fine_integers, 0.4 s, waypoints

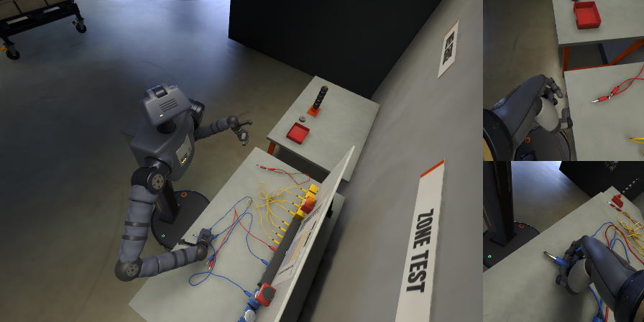R 298 -262 -2, -16 0 -99, 0 100 0, 3, tips 18 33 106, 18 59 108, 6 44 65, -10 41 58, -22 41 53. L 364 374 138, 44 -42 -79, -9 -90 43, 14, tips 17 -27 107, 17 -67 108, 6 -44 74, -10 -40 66, -21 -39 59. Base. Camera 482 -579 1311, -8 57 -82, 95 29 11
29821,-26242,-159,-70,-29841,-53,296,1773,3339,10588,1824,5905,10818,621,4366,6498,-992,4118,5769,-2168,4098,5268,36402,37440,13826,26086,238,6407,1379,1714,-2665,10677,1734,-6715,10757,618,-4372,7405,-993,-4004,6590,-2103,-3915,5942,0,0,0

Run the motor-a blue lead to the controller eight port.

30578,-26323,2948,-1571,-29726,32,0,1827,3724,10373,1922,5345,10547,621,4463,6287,-985,4234,5611,-2181,4227,5079,36410,37446,13822,26086,239,6406,1373,1705,-2629,10607,1731,-6685,10817,617,-4380,7423,-999,-4048,6580,-2143,-3915,5878,-2,0,0
